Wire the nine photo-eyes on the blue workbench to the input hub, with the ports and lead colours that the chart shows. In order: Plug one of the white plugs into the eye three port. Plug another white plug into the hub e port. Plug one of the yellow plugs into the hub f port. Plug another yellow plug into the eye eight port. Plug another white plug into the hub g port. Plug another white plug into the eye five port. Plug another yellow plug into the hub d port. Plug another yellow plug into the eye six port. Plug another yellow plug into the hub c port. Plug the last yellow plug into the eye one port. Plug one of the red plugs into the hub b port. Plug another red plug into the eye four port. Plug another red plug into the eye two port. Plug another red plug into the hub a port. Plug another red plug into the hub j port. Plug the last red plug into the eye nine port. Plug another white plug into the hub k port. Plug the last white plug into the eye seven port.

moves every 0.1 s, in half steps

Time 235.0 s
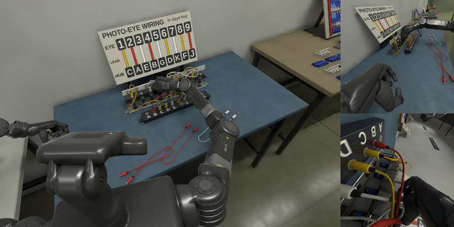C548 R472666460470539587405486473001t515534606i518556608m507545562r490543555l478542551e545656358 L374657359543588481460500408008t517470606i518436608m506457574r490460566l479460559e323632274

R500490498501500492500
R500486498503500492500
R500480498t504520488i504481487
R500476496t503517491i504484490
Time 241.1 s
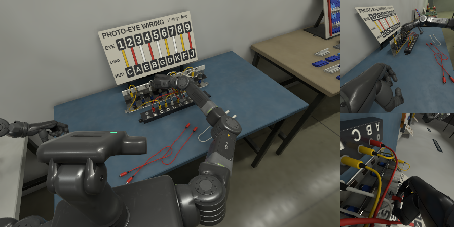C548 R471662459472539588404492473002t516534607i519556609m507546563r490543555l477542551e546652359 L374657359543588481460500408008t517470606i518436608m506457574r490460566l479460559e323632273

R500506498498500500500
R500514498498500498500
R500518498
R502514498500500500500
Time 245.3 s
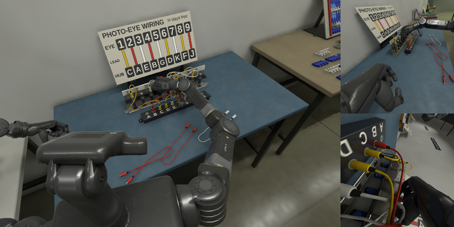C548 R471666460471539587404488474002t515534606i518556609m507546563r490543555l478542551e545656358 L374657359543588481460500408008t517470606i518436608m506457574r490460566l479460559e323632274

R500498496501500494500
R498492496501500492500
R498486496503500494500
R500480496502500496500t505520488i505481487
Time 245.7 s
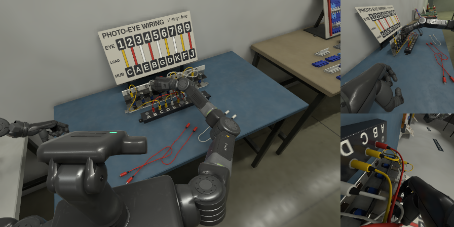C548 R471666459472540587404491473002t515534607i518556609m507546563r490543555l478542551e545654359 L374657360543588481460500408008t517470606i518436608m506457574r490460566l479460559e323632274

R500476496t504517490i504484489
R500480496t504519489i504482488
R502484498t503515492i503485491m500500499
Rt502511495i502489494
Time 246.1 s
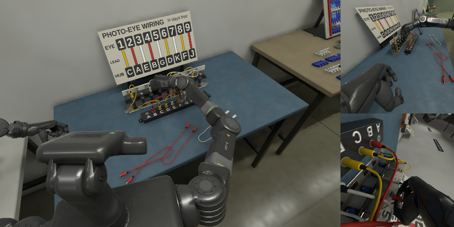C548 R471662459472540587404492473002t516534607i519556609m507546563r490543555l478542551e546652359 L374657359543588481460500408008t517470606i518436608m506457574r490460566l479460559e323631273

hold
hold
R502502498502500500500m500499501
R502508500504500498500
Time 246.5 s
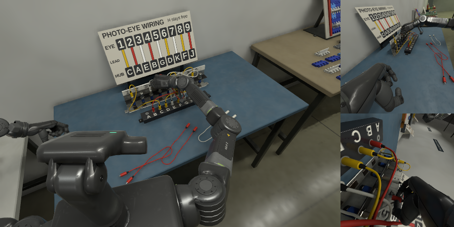C548 R471662459472540587404492473002t516534607i518556609m507546562r490543555l478542551e546652359 L374657359543588481460500408008t517470606i518436608m506457574r490460566l479460559e323631273

R502512500
R502510500
R502508498
R502506498500500502500e502500500
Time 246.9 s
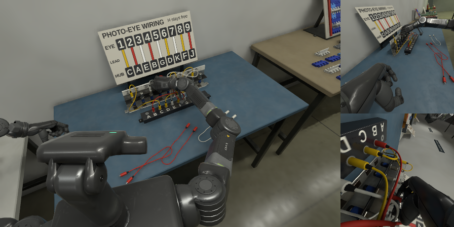C548 R471665459473538588404494473002t516534607i519556609m507545563r490543555l478542551e545654359 L374657359543588481460500408008t517470606i518436608m506457574r490460566l479460559e323632273

R502508498500500504500
R502508498499500506500
R502510498497500506500
R502510500497500506500t503514493i502487492
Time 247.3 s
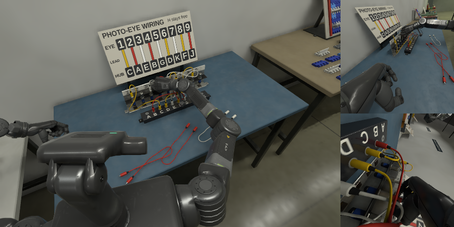C548 R471666459471538588404490473002t515534607i519556609m507545563r490543555l478542551e546655358 L374657359543588481460500408008t517470606i518436608m506457574r490460566l479460559e323632273

R502510500t504516491i503485490
Rt504518490i503483489
Rt505520488i502482487
Rt505521487i503480486
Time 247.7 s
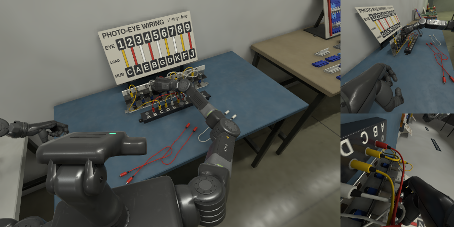C548 R471666459471538588404489473001t515534607i519556609m507545563r490543555l478542551e545655358 L373657359543588481460500408008t517470606i518436608m506457574r490460566l479460559e323632274

Rt506522486i505480485
hold
R500508498
R500512498500500504500
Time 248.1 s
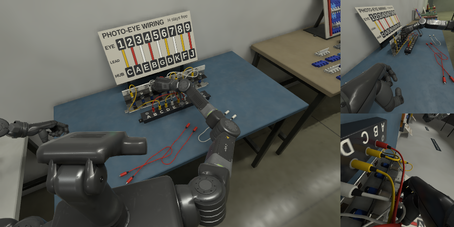C548 R472666460471538588404489473001t515534606i518556609m507545563r490543555l478542551e545655358 L374657359543588481460500408008t517470606i518436608m506457574r490460566l479460559e323632274

R500518500497500506500
R502522500497500508500
R500526500497498506500
R500528498
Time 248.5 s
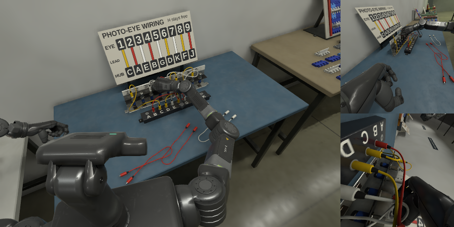C548 R472667460470537588405484474001t515535606i518556609m507545563r490543555l478542551e544658358 L374657359543588481460500408008t517470606i518436608m506457574r490460566l479460559e323632274

R500530498
R500522500
hold
hold
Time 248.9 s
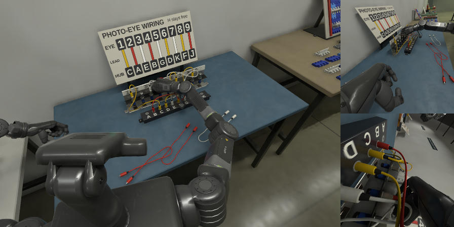C548 R471668460469537588405483473001t514535606i518556609m507545563r490543555l478542551e544659357 L374657359543588481460500408008t517470606i518436608m506457574r490460566l479460559e323632274

R500506498501500488500t506519489i504482487m500500501r500500501l500500501 L512502499500508500500t500503500i499497500
R498492496502500480500t505510495i502491493m500499505r500499502l500500503 L527508495500518500500
R498490498504500482500t504500499i500503498m499501507r500498506l501498507 L550516488500534500500
Rt503495501i499508499m499499510r500498509l501498505 L569520478500546500500
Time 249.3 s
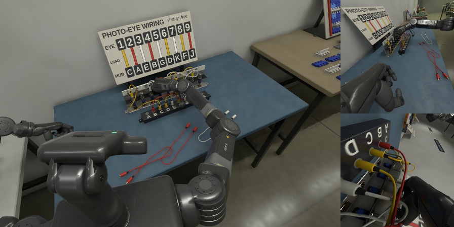C548 R472668460473539588404493473003t516534606i518558607m506544568r490541560l478540555e545655358 L380660357540588474446500416013t517473606i517433608m506457574r490460566l479460559e323633276

Rt502494501i499508500 L584524471500556500500
R501494494i499507500m500499504r500499505l500500502 L586526470500558500500
R505494489i500502500r500500502 L588530470500560500500
R508492479t500500499 L588530472500560500500e527516580
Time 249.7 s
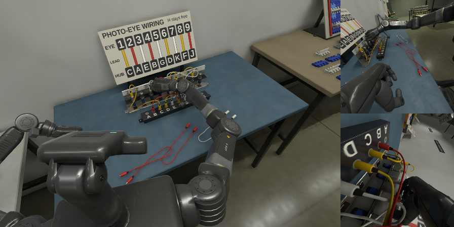C548 R471667459473538588404493473011t518528607i518566607m506543574r490540566l478540558e546655358 L394664352529588463421500439013t517473606i517433608m506457574r490460566l479460559e326636289

R515482459496502500500t500501499i500499500l501500501 L590530470500560500500e533516582
R521468438492502501500i500499500 L588528470500560500500e539516585
R528452417483506504500e583448465 L588528468500560500500
R531444403475510505500l500499501 L588528468500560500500
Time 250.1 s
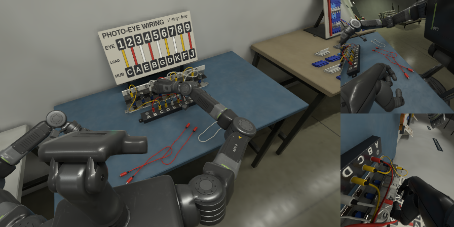C548 R475662448474543587403491475010t518529606i518565607m506543574r490541566l479540559e558649353 L410671346511588454403500477013t517473606i517433608m506457574r490460566l479460559e334640305

R533444405465516508500 L588528468500560500500
R534460413457518509500 L588530468500560500500
R533476425449520510500 L588530470500560498500
R532488435444522512500 L586530470500560498500
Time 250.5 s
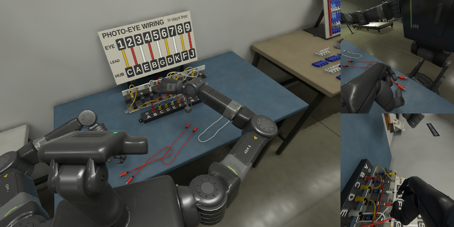C548 R482655430480563575402481491010t518529606i518565607m506543574r490541566l479539560e570638346 L427677340491588453402500518013t517473606i517433608m506457574r490460566l479460559e348645322

R531494441442524511500 L580532469500556500500
R531496441442524511500 L572534470502554500500e590518561
R533494441444524512500 L551542478502548500500e577516545
R531496441444524512500 L530548487500540498500e561518529
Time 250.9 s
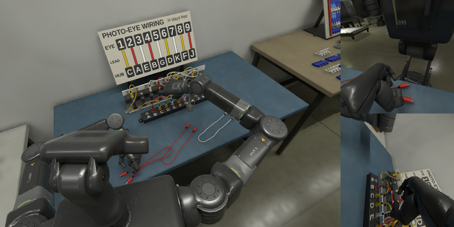C548 R490655416484588545406473519010t518529606i518565607m506543574r490541566l479539560e575634341 L441685335473588461417500556013t517473606i517433608m506457574r490460566l479460559e366649334

R531498443445524510500 L511542493500528500500e539520514
R531498443445524510500 L502530496500516500500e521514506
R533498441442524511500 L498516496502508500500
R535498442442524511500
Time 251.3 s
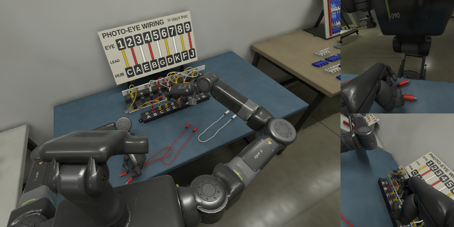C548 R496656404481598511413478544010t518529606i518565607m506543574r490541566l479539560e579632337 L442691334469588464424500565013t517473606i517433608m506457574r490460566l479460559e371652336

R535500444444522512500
R535502444444522512500
R534502446447522510500
R530502449449522508500
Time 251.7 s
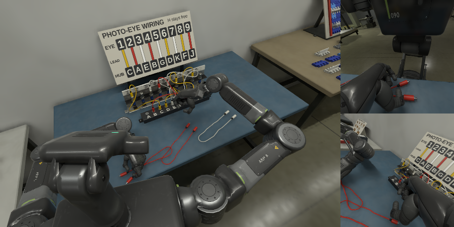C548 R503656392473594479423492563010t518529606i518565607m506543574r490541566l479539560e583632331 L442691334469588464424500565013t517473606i517433608m506457574r490460566l479460559e371651336

R523502460461516508500
R515502472473512505500
R506498485488506503500
hold
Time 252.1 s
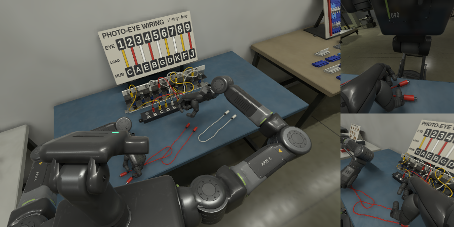C548 R505657387467588466428500569010t518529606i518565607m506543574r490541566l479539560e585632327 L442691334469588464424500565013t517473606i517433608m506457574r490460566l479460559e371651336

R498498498
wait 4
R496498498
hold
hold
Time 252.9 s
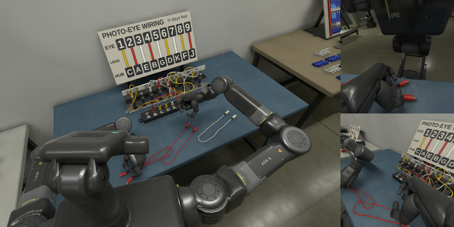C548 R505657387468588466428500569010t518529606i518565607m506543574r490541566l479539560e585632327 L442691334469588464424500565013t517473606i517433608m506457574r490460566l479460559e371651336

R496496498
hold
hold
L497502490504500504500t500499500
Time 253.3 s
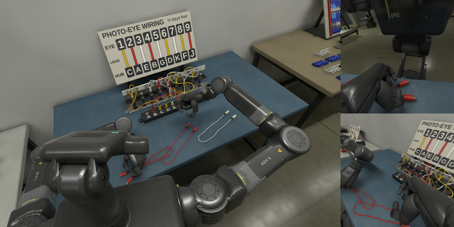C548 R505657387468588466428500569010t518529606i518565607m506543574r490541566l479539560e585632327 L442691334469588464424500565013t517473606i517433608m506457574r490460566l479460559e371651336

L496506483507500509500t501495499i501505498m500500499r500500499l500500499
L493512475511500513500t500498500i500502500m500499500r500500501l500501500
L491518471514500516500t500496499i500504499r500500499
L495524475511500511500t501490496i502509496m500500498r500500498l500500498
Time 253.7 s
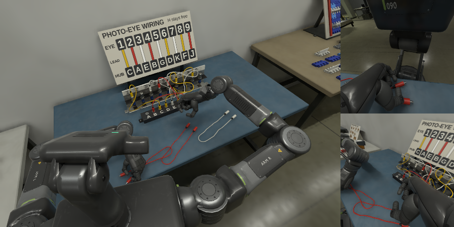C548 R505657387468588466428500569010t518529606i518565607m506543574r490541566l479539560e585632327 L441693330462588470424489564009t517470606i518436607m506456574r490460566l479461559e370650336

L498524486507500507500t500501500i500501500m499500500r499500500l500500501
L499520494t501496499i501506499m500500498r500500499l500499499
L498514498t500505503i499495503m500500502r500500502l501500502
hold
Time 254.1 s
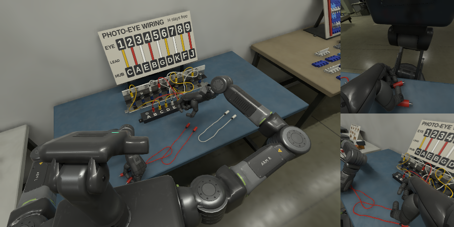C548 R505657387468588466428500569010t518529606i518565607m506543574r490541566l479539560e585632327 L441698329460587473425485564004t519467605i518439607m506456573r490460566l479461559e371652336

Lt499504502r500500501
Lt498504501
R498498498
Re500492500
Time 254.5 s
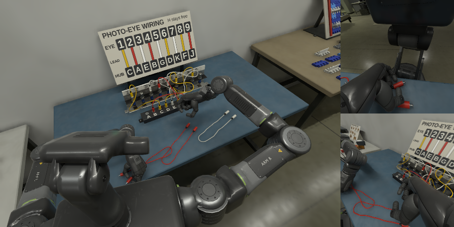C548 R505657387468588466428500569010t518529606i518565607m506543574r490541566l479539560e585632327 L441698329459587473425485564009t518471606i518437608m506457575r490460566l479461560e371652336

hold
hold
Lt499500501
hold
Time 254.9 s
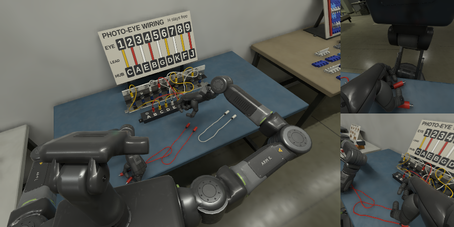C548 R505657387468588466427500569010t518529606i518565607m506543574r490541566l479539560e585631327 L441698329459587473425484564010t517471607i518437608m506457575r490460566l479461560e371652336

Lt500495500i501505500
Lt500494499i500505500
Li500505500
Li500505500
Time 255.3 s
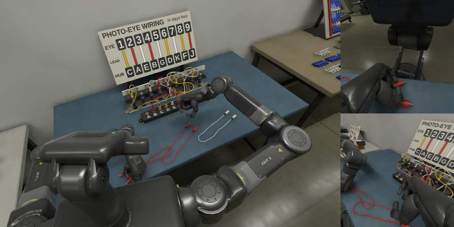C548 R505657387468588466428500569010t518529606i518565607m506543574r490541566l479539560e585631327 L441698329459587473425484564003t519466606i518441608m506457575r490460566l479461560e371652336

Lt499502500i500501500
Lt500495497i502507496m500500498r500500498l500500499
Lt501487492i503513491m500500497r500500497l500500497
Lt502481489i504517488m500500497
